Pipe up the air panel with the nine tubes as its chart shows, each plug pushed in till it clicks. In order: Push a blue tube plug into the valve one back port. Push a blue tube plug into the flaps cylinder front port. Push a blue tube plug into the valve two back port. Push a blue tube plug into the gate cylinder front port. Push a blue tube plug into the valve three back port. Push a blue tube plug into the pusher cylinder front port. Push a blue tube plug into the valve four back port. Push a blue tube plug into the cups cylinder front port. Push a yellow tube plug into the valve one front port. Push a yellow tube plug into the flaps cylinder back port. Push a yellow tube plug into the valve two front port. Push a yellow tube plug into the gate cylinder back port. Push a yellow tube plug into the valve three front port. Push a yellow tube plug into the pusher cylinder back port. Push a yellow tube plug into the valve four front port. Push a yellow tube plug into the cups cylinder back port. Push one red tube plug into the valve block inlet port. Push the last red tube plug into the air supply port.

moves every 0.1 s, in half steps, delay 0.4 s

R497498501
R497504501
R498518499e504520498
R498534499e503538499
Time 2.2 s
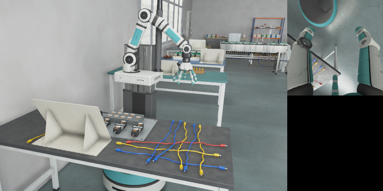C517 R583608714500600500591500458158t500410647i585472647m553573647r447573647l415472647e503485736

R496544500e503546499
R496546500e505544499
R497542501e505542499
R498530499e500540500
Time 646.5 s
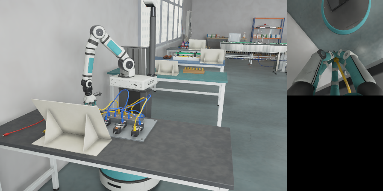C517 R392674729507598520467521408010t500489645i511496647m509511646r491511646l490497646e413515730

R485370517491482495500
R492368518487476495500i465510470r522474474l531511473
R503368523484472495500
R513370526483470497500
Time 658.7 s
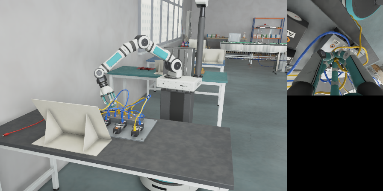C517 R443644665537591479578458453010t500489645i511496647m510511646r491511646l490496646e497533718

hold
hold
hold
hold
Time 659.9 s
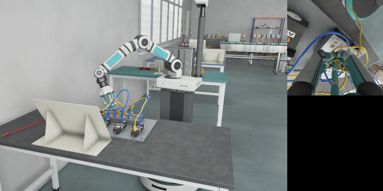C517 R443644665537591479578458453010t500489645i511496647m510511646r491511646l490496646e497533718

hold
hold
hold
hold
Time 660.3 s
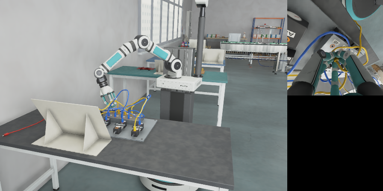C517 R443644665537591479578458453010t500489645i511496647m510511646r491511646l490496646e497533718

hold
hold
hold
hold
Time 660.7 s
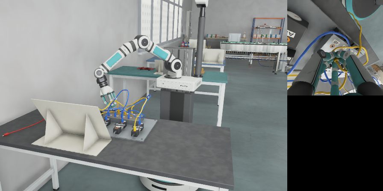C517 R443644665537591479578458453010t500489645i511496647m510511646r491511646l490496646e497533718

hold
hold
hold
hold
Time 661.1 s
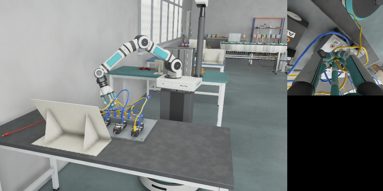C517 R443644665537591479578458453010t500489645i511496647m510511646r491511646l490496646e497533718

hold
hold
hold
hold
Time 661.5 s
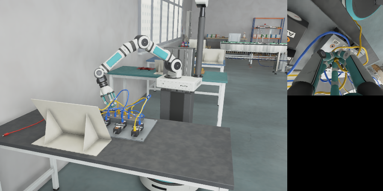C517 R443644665537591479578458453010t500489645i511496647m510511646r491511646l490496646e497533718

hold
hold
hold
hold
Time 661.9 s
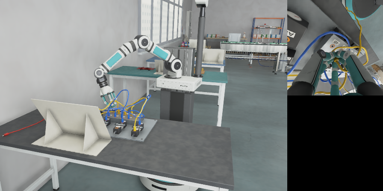C517 R443644665537591479578458453010t500489645i511496647m510511646r491511646l490496646e497533718

hold
hold
hold
hold
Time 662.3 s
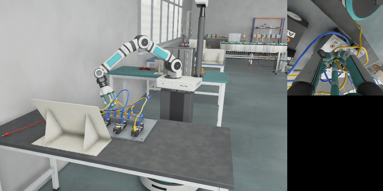C517 R443644665537591479578458453010t500489645i511496647m510511646r491511646l490496646e497533718

hold
hold
hold
hold
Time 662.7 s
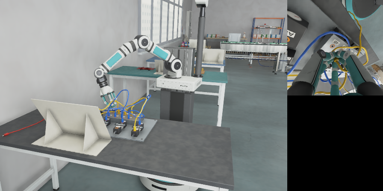C517 R443644665537591479578458453010t500489645i511496647m510511646r491511646l490496646e497533718

hold
hold
hold
hold
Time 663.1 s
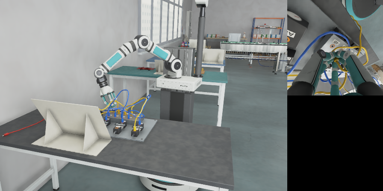C517 R443644665537591479578458453010t500489645i511496647m510511646r491511646l490496646e497533718

hold
hold
hold
hold
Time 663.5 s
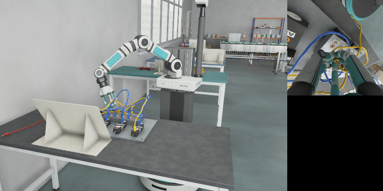C517 R443644665537591479578458453010t500489645i511496647m510511646r491511646l490496646e497533718

hold
hold
hold
hold
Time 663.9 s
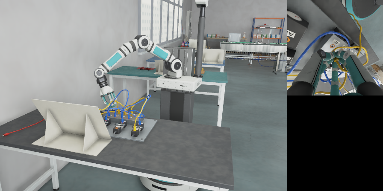C517 R443644665537591479578458453010t500489645i511496647m510511646r491511646l490496646e497533718

hold
hold
hold
hold
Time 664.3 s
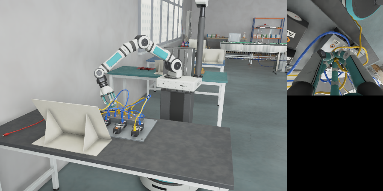C517 R443644665537591479578458453010t500489645i511496647m510511646r491511646l490496646e497533718

hold
hold
hold
hold
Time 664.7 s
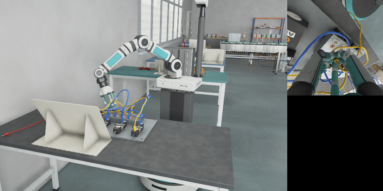C517 R443644665537591479578458453010t500489645i511496647m510511646r491511646l490496646e497533718

hold
hold
hold
hold
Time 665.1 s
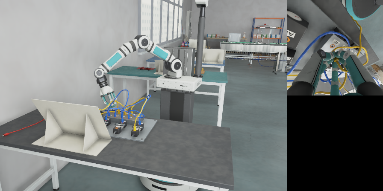C517 R443644665537591479578458453010t500489645i511496647m510511646r491511646l490496646e497533718

hold
hold
hold
hold
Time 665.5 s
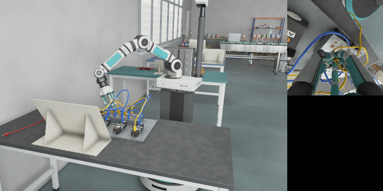C517 R443644665537591479578458453010t500489645i511496647m510511646r491511646l490496646e497533718

hold
hold
hold
hold
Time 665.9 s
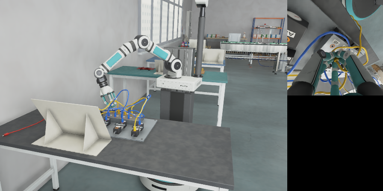C517 R443644665537591479578458453010t500489645i511496647m510511646r491511646l490496646e497533718

hold
hold
hold
hold
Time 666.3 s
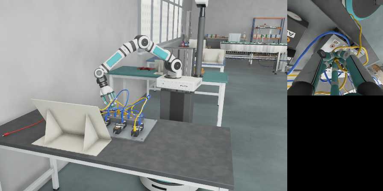C517 R443644665537591479578458453010t500489645i511496647m510511646r491511646l490496646e497533718

hold
R504512500502500504500
R506526501503500506500
R506528501503500506500
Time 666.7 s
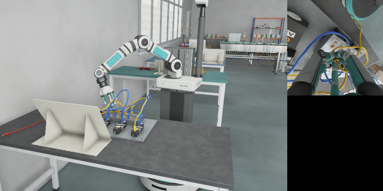C517 R443644665537591479578458453010t500489645i511496647m510511646r491511646l490496646e497533718

R502522501
R502516501
R502514501
R502512501
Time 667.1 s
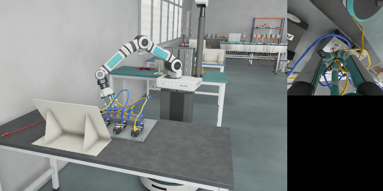C517 R444649665534592481579461453010t500489645i511496647m509511646r491511646l490496646e497534717

hold
hold
hold
R503510502
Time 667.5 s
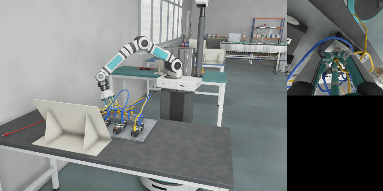C517 R444652665533592481579462453010t500490645i511497647m509511646r491511646l490496646e497535716

R503518502
R501522503
R503524502
R503518502
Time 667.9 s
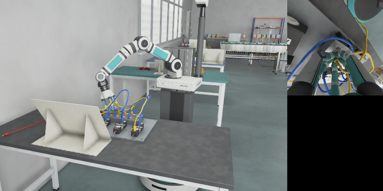C517 R444652665533592481579462453010t500490645i511497647m509511646r491511646l490497646e497535716

hold
hold
hold
R503510502
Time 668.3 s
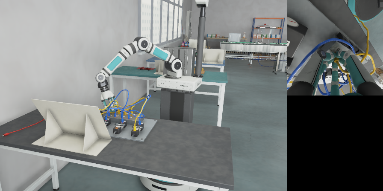C517 R444653665533592480579461453010t500490645i511497647m509512646r491511646l490497646e496536716

R503502502
R503498502
R502492501
hold
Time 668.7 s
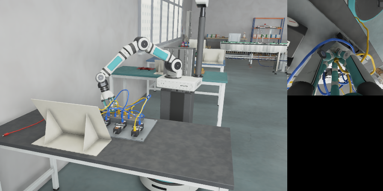C517 R444653665533592480579461453010t500490645i511497647m509511646r491511646l490497646e496536716

hold
hold
hold
hold
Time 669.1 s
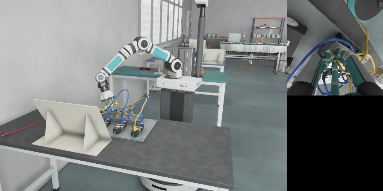C517 R444653665533592481579462453010t500490645i511497647m510511646r491511646l490496646e496536716

hold
hold
hold
R502496501i467511472m480474475r521473474l531510473
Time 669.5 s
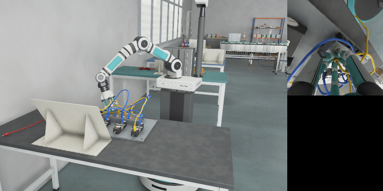C517 R444653665533592481579462453010t500490645i511496647m510511646r491511646l490496646e497535716

R500498500t500513490i476508480m485481482r516480482l522508481
Rt500496498i497501494m497497495r503497495l501501495
Rt500486500i514495499m507511500r493512500l484495500
Rt500483501i518495500m509514501r491515501l481494501
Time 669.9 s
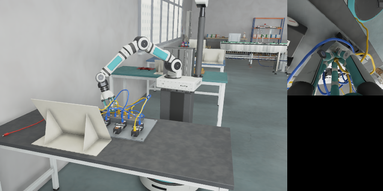C517 R444653665533592481579462453010t500490645i511496647m510511646r491511646l490496646e497535716

Rt500483503i519494502m509516502r490516502l481494503
Rt500491502i510497502m507512502r492512502l491497502
Rt500493502i503499500m504509501r494508501
R503494502t500494502i499500500r499501500
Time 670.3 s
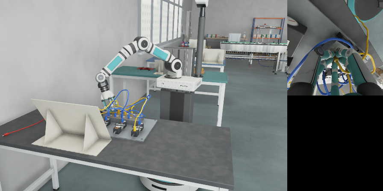C517 R444653665533592481579462453022t500481644i517494645m513515645r489515644l483494644e496536716

R502486501t500493503r502497500
R501480503t500495502m500501500
R497476505501500503500t500500501m499500500r502497500
R486480513t500502499m498499501l501500500
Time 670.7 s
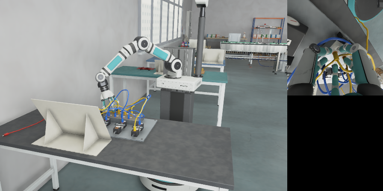C517 R443652665533592481579462453051t500471646i530490646m521529646r480529647l470490647e497535716

R474486517t500503499m497498501
R464490523m497497500
R462492526m498496499
R469488521
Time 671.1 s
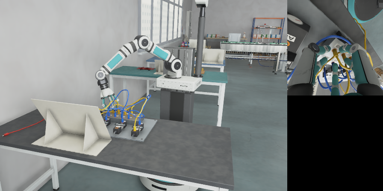C517 R442648666532593481580463452050t500468647i529490646m521529647r482525647l470490647e497533717

R480486514
R492490509
hold
hold
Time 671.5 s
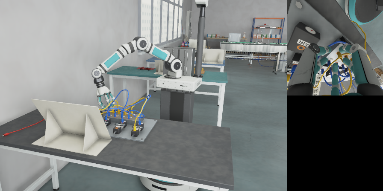C517 R434646670532593481580463452046t500469647i529490646m518526647r482525646l471490647e495536719

R503498499
hold
hold
hold
